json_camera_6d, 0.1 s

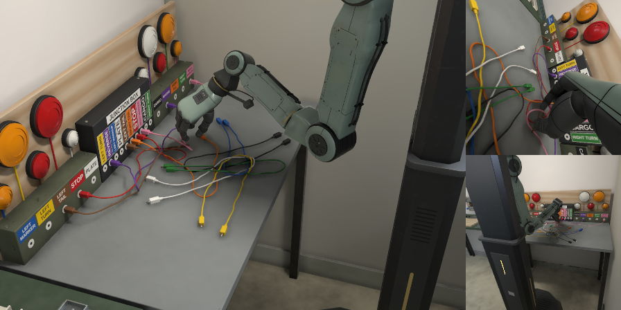R -120 -60 1583, -18 61 77, -87 27 -42, 10, tips 20 35 149, 21 77 150, 8 52 90, -13 49 80. Base. Camera 880, -1 -84 -54
{"arm": {"position": [-0.120, -0.060, 1.583], "rotation": [0.466, 0.742, -0.483, -0.867, 0.274, -0.416], "gripper": 0.010, "thumb": [0.020, 0.035, 0.149], "index": [0.021, 0.077, 0.150], "middle": [0.008, 0.052, 0.090], "ring": [-0.013, 0.049, 0.080]}, "base": [0.000, 0.000, 0.000]}

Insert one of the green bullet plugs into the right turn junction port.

{"arm": {"position": [-0.128, -0.056, 1.577], "rotation": [0.563, 0.725, -0.396, -0.790, 0.331, -0.517], "gripper": 0.010, "thumb": [0.020, 0.036, 0.148], "index": [0.021, 0.076, 0.149], "middle": [0.008, 0.052, 0.090], "ring": [-0.013, 0.048, 0.079]}, "base": [0.000, 0.000, 0.000]}
